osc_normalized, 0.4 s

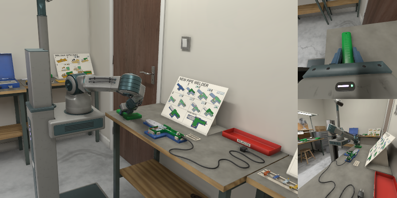R 392 76 18, 1 76 -65, 100 -1 0, 35. Base. Camera -381 -1398 575, 53 80 -26, 84 -54 4

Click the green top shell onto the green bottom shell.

[0.051, -0.081, 0.293, -0.001, 0.001, -0.175, 0.61, 0.000, 0.000, 0.000]
